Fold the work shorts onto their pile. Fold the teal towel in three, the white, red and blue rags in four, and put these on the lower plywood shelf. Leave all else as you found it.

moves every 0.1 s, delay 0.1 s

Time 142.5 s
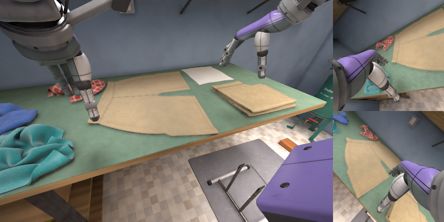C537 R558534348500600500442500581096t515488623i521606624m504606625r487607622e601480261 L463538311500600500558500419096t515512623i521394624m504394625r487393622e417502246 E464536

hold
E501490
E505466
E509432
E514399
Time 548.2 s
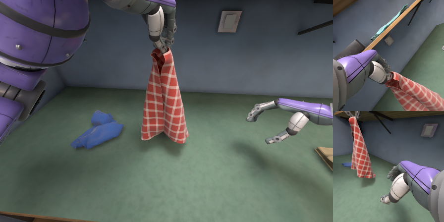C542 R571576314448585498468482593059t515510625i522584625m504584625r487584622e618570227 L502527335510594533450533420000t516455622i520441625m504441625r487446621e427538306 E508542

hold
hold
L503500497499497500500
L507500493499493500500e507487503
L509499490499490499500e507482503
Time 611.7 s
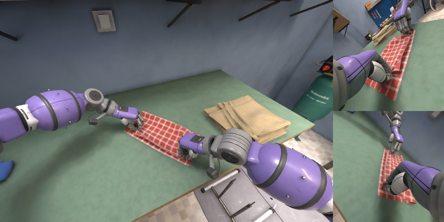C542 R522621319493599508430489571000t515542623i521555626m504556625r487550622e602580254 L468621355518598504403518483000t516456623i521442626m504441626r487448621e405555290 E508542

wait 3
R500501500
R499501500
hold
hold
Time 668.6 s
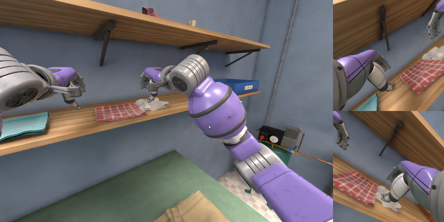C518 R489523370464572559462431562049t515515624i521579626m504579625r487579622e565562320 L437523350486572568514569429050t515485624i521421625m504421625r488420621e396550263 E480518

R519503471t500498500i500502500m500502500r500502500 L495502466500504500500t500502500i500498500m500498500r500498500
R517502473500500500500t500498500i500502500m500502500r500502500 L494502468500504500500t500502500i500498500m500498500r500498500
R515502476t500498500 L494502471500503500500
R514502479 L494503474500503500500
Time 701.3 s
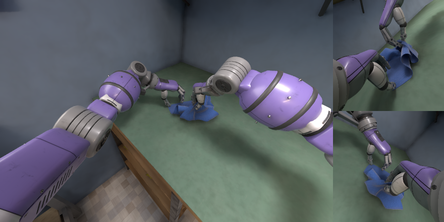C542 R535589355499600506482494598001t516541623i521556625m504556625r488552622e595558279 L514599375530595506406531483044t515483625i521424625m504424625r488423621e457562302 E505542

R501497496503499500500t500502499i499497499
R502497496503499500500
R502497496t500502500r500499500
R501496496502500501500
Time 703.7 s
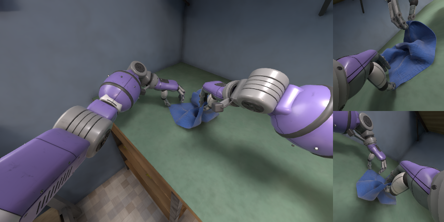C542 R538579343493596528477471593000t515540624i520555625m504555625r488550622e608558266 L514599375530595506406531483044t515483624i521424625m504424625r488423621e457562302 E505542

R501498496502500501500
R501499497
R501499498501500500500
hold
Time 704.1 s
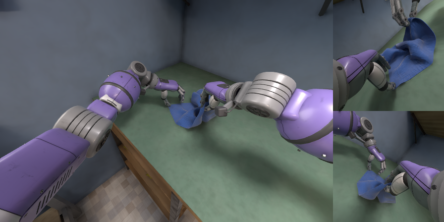C542 R539578342493595530477469592000t515540624i520555625m504555625r488550622e609558264 L514599375530595506406531483044t515483624i521424625m504424625r488423621e457562302 E505542

hold
R500501501
Lt498504501
hold
R500501501
R500502502
hold
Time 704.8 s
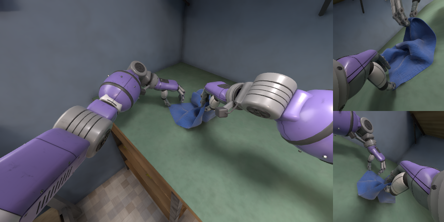C542 R539578342493595530477469592000t515540624i520555625m504555625r488550622e609558264 L514599375530595506406531483044t515483625i521424625m504424625r488423621e457562302 E505542

hold
hold
R501500497t500504499i500497499m500499499
R503501494499501500500t501509497i500494498m500497499 L500504500
R504501492498502500500t501515494i500491497m500496498 L500504499
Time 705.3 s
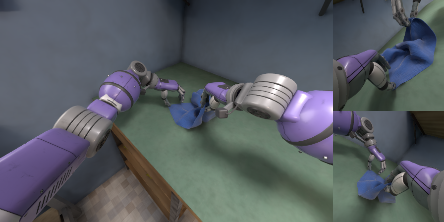C542 R539579341493595530477469592000t515540624i520555625m504554625r488550622e609558264 L514599375530595506406531483044t515483625i521424625m504424625r488423621e457562302 E505542

R504502491498502500500 L501504498
R504502490499502500500r500499500 L501504498
R505502490499502500500 L501504497t499503500
R506502489498503499500 L501504497t500502500
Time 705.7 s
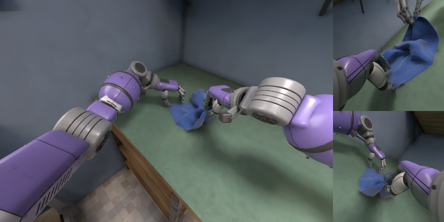C542 R541579337493596529480471593000t515542623i521555625m504552624r488550622e611558261 L515599375530595506406531483045t513484625i521424625m504424625r488423621e456563301 E505542

R506503488498503499500 L502504496t502502500
R506503488498503500500 L502504495
R506503488498504500500 L503504493t505501500
R505503488499504500500 L504504493t506500500
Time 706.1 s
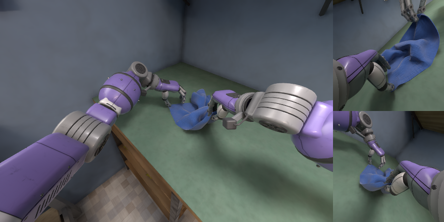C542 R543581331495596526485474595000t515542623i521555625m504552624r488549622e613557258 L515599373530595506406530483046t510484624i521424625m504424625r488423621e455566300 E505542

R505503489499504500500 L503504493t507500500
R505503490498504500500 L504504492t507500500
R504503491498503499500 L504503492t507500501
R504503492499503499500e503496497 L504503493
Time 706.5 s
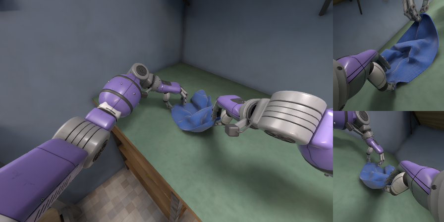C542 R545582326497597524490475596000t515542623i521555625m504552624r488550622e615558256 L517599370530595506406531483044t514483624i521424625m504424625r488423621e454569298 E505542

R503502493 L503503494t505501501
R502501496499501500500 L502503495
R501501498499501500500
hold
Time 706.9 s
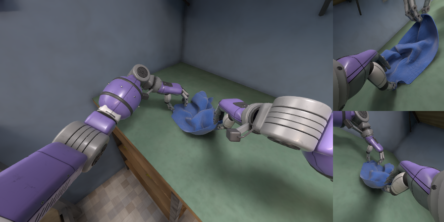C542 R546583324498597524492476597000t515542623i521555625m504552624r488550622e616557255 L518599369530595506406531483044t516482624i521424625m504424625r488423621e453571298 E505542

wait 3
Lt503502500
hold
Lt503503500
hold
Lt502503501
hold
R501500499
R503501498
R505501497
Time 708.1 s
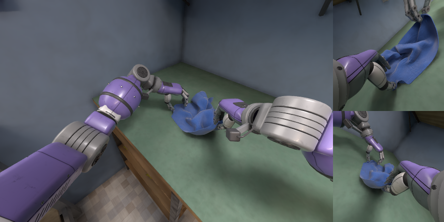C542 R547583324498597524492476597000t515542623i521555625m504552624r488550622e616556254 L518599369530595506406531483044t516482625i521424625m504424625r488423621e453571298 E505542

R505501497500501500500
R505501498
R505501498 Lt502503500
R505501497499500500500
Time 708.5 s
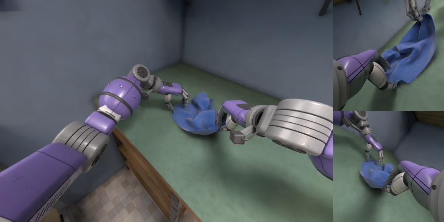C542 R548583323498597524493476597000t515542623i521555625m504552624r488550622e617556252 L518599369530595506406531483044t516482625i521424625m504424625r488423621e453571298 E505542

R505501497 Lt501504500
R505501497499501500500
R505501497
R505501498
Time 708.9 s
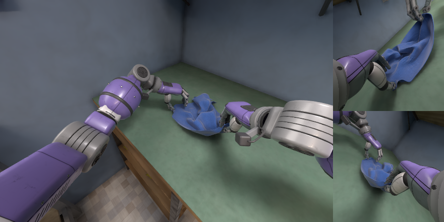C542 R551583321498597522494477597000t515542623i521555625m504552624r488550622e619555250 L518599369530595506406531483044t515483624i521424625m504424625r488423621e453571298 E505542

R505501498
R505501497500501500500
R504501497
R505501498499501500500
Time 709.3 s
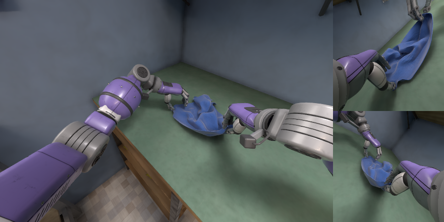C542 R553584320499597522495478597000t515542623i521555625m504552624r488550622e620554248 L518599368530595506406531483044t515483624i521424625m504424625r488423621e453571298 E505542

R505502498
R505502497
R505501497
R505501497
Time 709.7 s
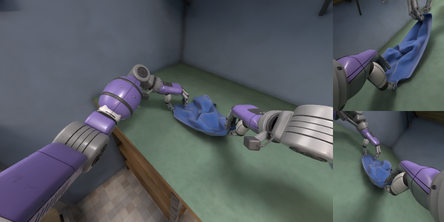C542 R555584319499598522495478597000t515542623i521555625m504552624r488550622e621553245 L518599368530595506406531483044t515483624i521424625m504424625r488423621e453571298 E505542

R504501498499501500500
R502501499 Lt501504501
R501500500500500500500
hold
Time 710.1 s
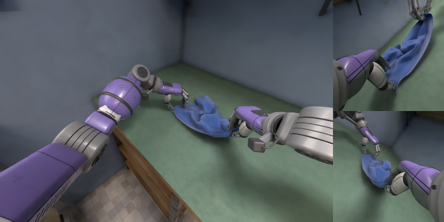C542 R556585318499598521496479598000t515542623i521555625m504552624r488550622e622552243 L518599368530595506406531483044t515483624i521424625m504424625r488423621e453571298 E505542

hold
hold
L500504500499501502500i500501500
L501505500499502505500t500503500r500501500
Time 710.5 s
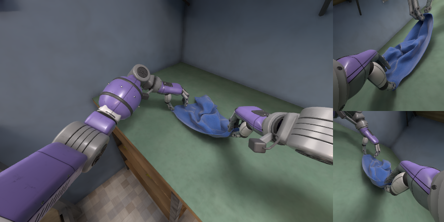C542 R556585318499598521496479598000t515542623i521555625m504552624r488550622e622552243 L518599369529596505406530483044t515482625i521424625m504424625r488423621e454570298 E505542

L501505499499503507500
L501506499498504509500t500501500r500502500
L501506499498504510500t500501500m500501500r500501500
L501505499498504510500t500501500m500500501r500501500
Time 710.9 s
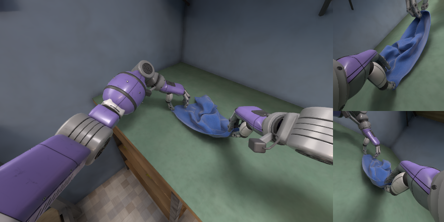C542 R556585318499598521496479598000t515542623i521555625m504552624r488550622e622552243 L518600368519598503403519487042t515481624i521424625m504424625r488424621e456567300 E505542

L501505499498504510500t500501500i500501500m500501500
L501505499499504509500t500501500i500501500r500501500
L501505499499503508500i500501500
L500504500499502506500m500501500
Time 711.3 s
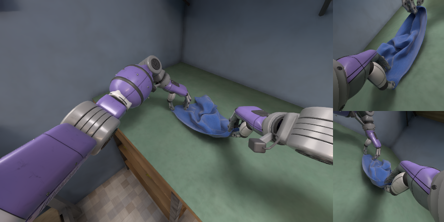C542 R556585318499598521496479598000t515542623i521555625m504552624r488550622e622552243 L518601368504600500400504493039t515479624i521425625m504425625r488425621e462559303 E505542

L500504500499501504500
Lt500503501
hold
Lt500503501
hold
Lt500504500
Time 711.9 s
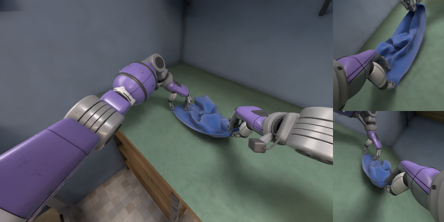C542 R556585318499598521496479598000t515542623i521555625m504552624r488550622e622552244 L518602368501600500400501494039t515480624i521426625m504426625r488425621e464557303 E505542

hold
hold
L498504500
Lt499504501
L498505500
hold
hold
Lt499505500
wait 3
L498505500499500501500t499505501
hold
hold
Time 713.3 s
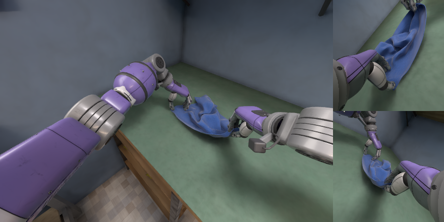C542 R556585318499598521496479598000t515542623i521555625m504552624r488550622e622552243 L518602368500600500400500494040t515481624i521426625m504426625r488425621e465556303 E505542

hold
hold
Lt500505500
Lm500499501
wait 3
Lt500502500
L499505500t500501500r500502500
Lt501493500i500503500m500502500r500506500
L500505500t501486498i500507499m500504499r500505500
Lt501481496i500510498m500505498
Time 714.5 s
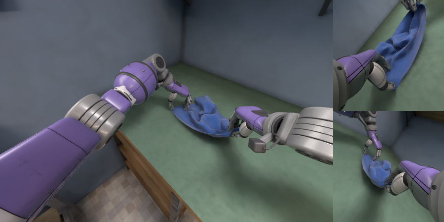C542 R556585318499598521496479598000t515542623i521555625m504552624r488550622e622552243 L518602368500600500400500494038t515480624i521428625m504427625r488430621e465556303 E505542

L501504500t501482496i500509498m500506499r500503500
Li500508499m500505500r500503500
L500504500t501495499i500507499m500504500r500504500
Lt500496500i499506499m500505500r500504500
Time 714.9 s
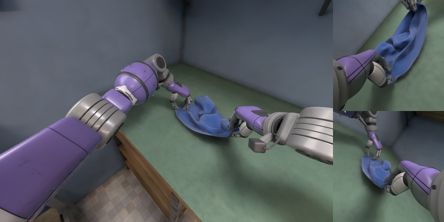C542 R556585318499598521496479598000t515542623i521555625m504552624r488550622e622552243 L519602368501600499400501494013t516462621i521436624m504433624r488434621e466555303 E505542

L500504499i499505499r500504500
Lt500496499i500505499m500504500r500504500
L500505500500500500500t500496499i500505499m500504500r500504500
Lt500496499m500504500
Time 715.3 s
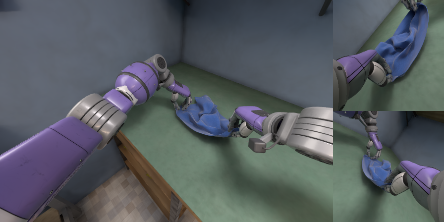C542 R556585318499598521496479598000t515542623i521555625m504552624r488550622e622552243 L520602368501600500400501494004t516459620i521442623m504437623r488439621e466555303 E505542

Li500503500m500504500r500502500
L499505500t500497499r500502500
L500505500t500497499i500502500m500504500
Lt501496499i500502500m500504500r500502500
L500505500499500500500i500502500m500504500r500502500
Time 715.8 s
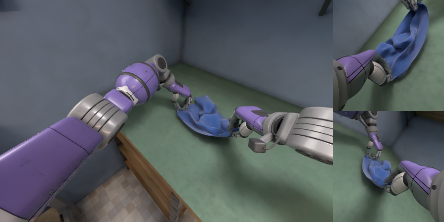C542 R556585318499598521496479598000t515542623i521555625m504552624r488550622e622552243 L521602368501600500400501494001t516458620i521445623m504439623r488441621e467555303 E505542

Lt501495499
L500505500i500503500m500504500r500502500
L500505500500500500500t501494498i500503499
Lt501494498i500503499m500504500r500502500
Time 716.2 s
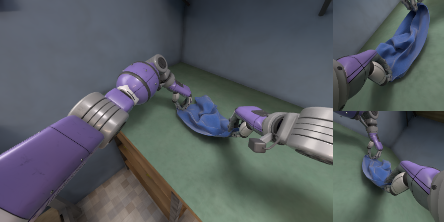C542 R556585318499598521496479598000t515542623i521555625m504552624r488550622e622552243 L521602368502600500400502494000t516457621i521446623m504441624r488444621e467555303 E505542

Lt501493498i500503499m500504499r500502500
hold
hold
Li499504499m501503500r500501500
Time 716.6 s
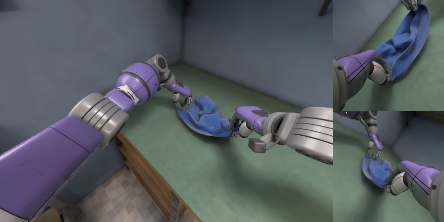C542 R556585318499598521496479598000t515542623i521555625m504552624r488550622e622552244 L521602368502600500400502494000t516456621i521447623m504444623r488446622e467555303 E505542

Lt501494498
Li500504499m500503500r500501500
Li500505498r500501500
L499504499t501493498m500503499r500501500
L500502499499499500500r500501500
L501498500
L501494500500498500500t501497499i499503499m500501500r500499500
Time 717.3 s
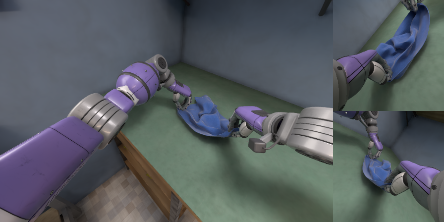C542 R556585318499598521496479598000t515542623i521555625m504552624r488550622e622552243 L521602368502600500400502494000t515455621i521446624m504445624r488448622e467555303 E505542

L501490500500497500500t501505501i500498500m500497501r500495500
L499489499500497500500t500515503i500491501m500490502r500488500
L498488500500497500500t500510503i500495501m500495501r500493500
L496489500500497499500t500512502i500491501m500492501r500491500
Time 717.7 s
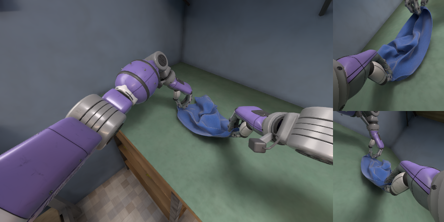C542 R556585318499598521496479598000t515542623i521555625m504552624r488550622e622552243 L521598368502600500400502491002t515460622i521443624m504442625r488443621e465556303 E505542

L495489500500497499500t500504501i500497501m500498500r500498500
L495491500500497499500t500508500i500493500m500493500r500493500
L495492500t500508500i500492500m500492500r500492500
L496496500500499500500r500493500
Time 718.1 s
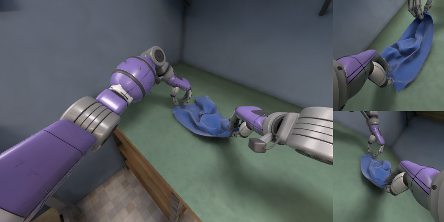C542 R556585318499598521496479598000t515542623i521555625m504552624r488550622e622552243 L520594368503600500401503486020t515470624i521436626m504436625r488435622e462557303 E505542

Lt500504500
hold
hold
R499500502 L501503499500504500500t500502500i500499500m500499500r500499500
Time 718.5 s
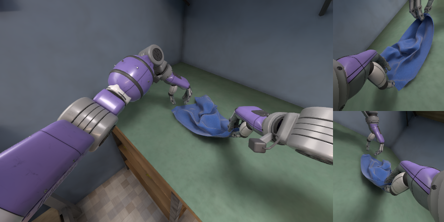C542 R556585318499598521496479598000t515542623i521555625m504552624r488550622e622552243 L518593368503600500401503485034t515477624i521429625m504429625r488428622e460558303 E505542

R498501504 L500505498500508501500t500503500i500498500m500498500r500498500
R498501506 L500508497500511501500t500505500i500496500m500495500r500495500
R498501507 L500510497500512502500t500502500i500498500m500498500r500498500
R497502509499500499500 L501511498500510502500t500504500i500496500m500496500r500496500
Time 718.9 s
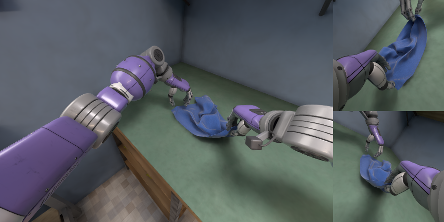C542 R556585320499598521496479598000t515542623i521555625m504552624r488550622e621553245 L518595367502600500400502497040t515481624i521426625m504425625r488425622e463556303 E505542

R497503509 L500512499500507501500
R497504508500500500500 L500512500m500498500r500498500
R497504507 L500510500
R498503505 L500505500
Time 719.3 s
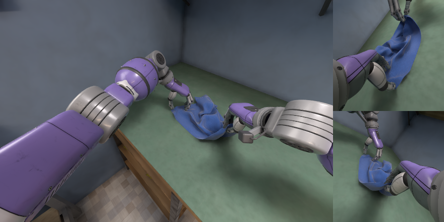C542 R554586324499598520496479598000t515542623i521555625m504552624r488549622e619555249 L519601366501600500400501506046t515484624i521423625m504423625r488422622e468551304 E505542

hold
hold
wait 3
L500502500
L500503500
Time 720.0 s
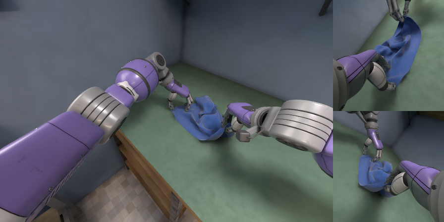C542 R554587325499598521496479598000t515542623i521555625m504552624r488549622e618556249 L518601367501600500400501506046t515484624i521423625m504423625r488422622e468552304 E505542

L501504500
L500504500
hold
Lt501499500
hold
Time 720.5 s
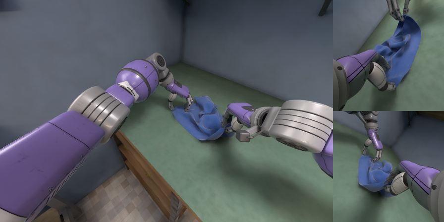C542 R554587325499598521496479598000t515542623i521555625m504552624r488549622e619556249 L519602367501600500400501506046t515484624i521423625m504423625r488422622e469551304 E505542

L500504500m500499500
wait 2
L499504500t501496500i500502500m500501500r500505500
Lt501488499i500506500m500503500r500506500
L498504500t501481497i500510499m500505499
L497504500t502479496i500512498m500506499r500503500
Lt501484496i500513498m500507499r500504500
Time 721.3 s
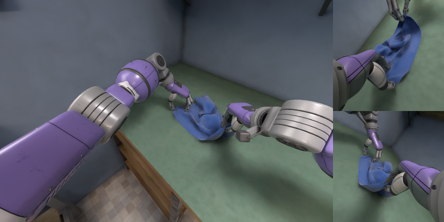C542 R554587325499598521496479598000t515542623i521555625m504552624r488549622e618556249 L518602367501600500400501506030t516471623i521427625m504427624r488428622e468552304 E505542

R500500500 L496504500m500506499r500505500
Lt500495499i499508499m500505500r500506500
L497504500t500500501i500505499r500505500
L497504500m500503500r500504500
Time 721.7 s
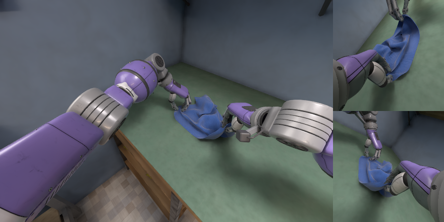C542 R554587324499598521496479598000t515542623i521555625m504552624r488549622e619556249 L518602367501600500400501506010t516460620i521437624m504434624r488434622e467552304 E505542

L496505500t499504502i500502500m500502500r500504500
L496505500t500500501i500503500m500503500
L496505500t500500501i500502500r500502500
L495505500t501493498i500506499m500504500r500502500
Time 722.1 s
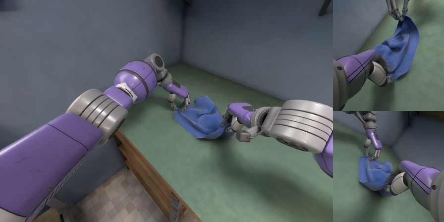C542 R554587324499598521496479598000t515542623i521555625m504552624r488549622e619556249 L517602367502600500400502506011t516462622i521438624m504435624r488438622e467553304 E505542

L495505500i500507499m500504500r500502500
L496505500500500500500t500496499i500506499r500502500
Lt499502501i500503500m500502500r500502500
Lt499504502i500501501r500502500
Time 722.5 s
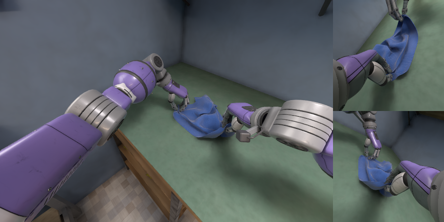C542 R554587324499598521496479598000t515542623i521555625m504552624r488549622e618556249 L517602367502600500400502506003t517458621i521441624m504439624r488440622e466554304 E505542

Lt499505502i500500501m500500501r500502500
Lt499505502r500502500
Lr500502500
Lt500503501m500501500
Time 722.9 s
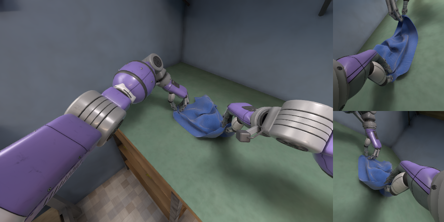C542 R554587324499598521496479598000t515542623i521555625m504552624r488549622e619556249 L517602367503600500400503506007t516462623i521441625m504439625r488443622e466554304 E505542

L497505500t500503501
L497502500499500502500t500505501i500498500m500499500r500498500
L497499500t500506501i500497500m500498500r500495500
L498494500t500509501i500494500m500494500r500490500
L499490501t500506501i500496501m500497501r500493500
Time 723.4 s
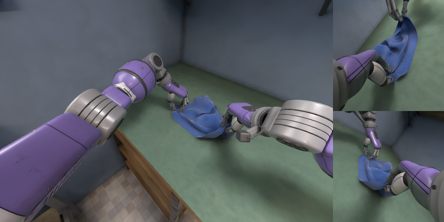C542 R554587324499598521496479598000t515542623i521555625m504552624r488549622e618556249 L516601366501600499400501506014t515467624i521438625m504438625r488440622e466553304 E505542

L498488501t500508501i500493501m500494501r500491500
L497489500t500503500i500497500m500498500r500497500
L496491500t500506500i500495500m500495500r500494500
L496493500m500496500
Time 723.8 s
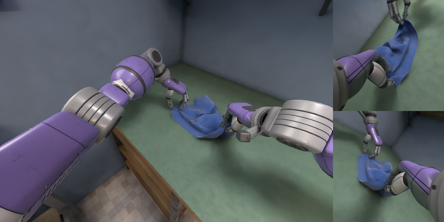C542 R554587324499598521496479598000t515542623i521555625m504552624r488549622e619556249 L515597367501600500400501506027t515474624i521432625m504432625r488432622e464552304 E505542

L497496500
hold
hold
L498502500
